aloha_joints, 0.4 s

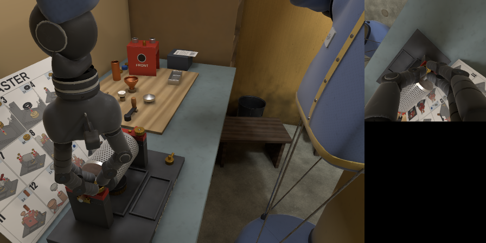R joints 106 -15 -96 81 -82 16 154, 620 376 951, 1 -1 -100, 84 54 0, 0, tips 0 -8 173, 15 11 176, -15 14 177. Torso joints 605. Camera 420 673 1293, 13 -83 -55, -98 -18 3
[1.851, -0.268, -1.679, 1.414, -1.439, 0.286, 2.681, 0.00, 0.000, -0.008, 0.173, 0.015, 0.011, 0.176, -0.015, 0.014, 0.177, 0.605]

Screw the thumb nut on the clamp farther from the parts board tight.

[1.934, -0.272, -1.762, 1.440, -1.331, 0.374, 2.178, 0.15, 0.000, -0.023, 0.177, 0.015, 0.021, 0.178, -0.015, 0.022, 0.178, 0.606]
